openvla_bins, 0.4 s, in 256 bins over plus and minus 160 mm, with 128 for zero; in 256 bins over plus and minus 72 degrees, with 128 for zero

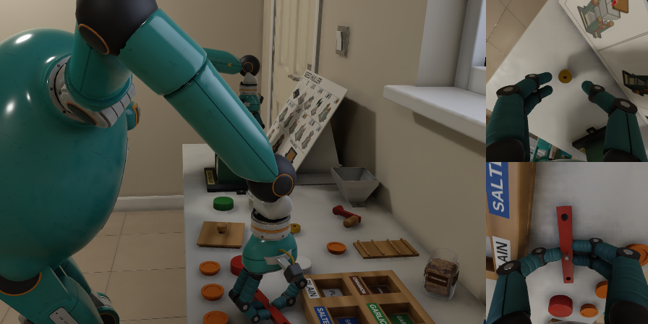R 43 244 750, 1 94 33, -89 16 -43, 11, tips 0 -15 128, 12 14 128, -12 14 128. L 14 -85 1570, -2 95 32, 79 21 -58, 45, tips 0 32 145, 12 -31 147, -12 -30 147. Base. Camera 1284, 2 -95 -32

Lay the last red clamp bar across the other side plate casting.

128 119 125 128 128 128 0 128 129 128 128 126 128 128 126 128 128 128 128 128 128 128 90 128 128 128 128 128 128 128 128 128 128 128 128
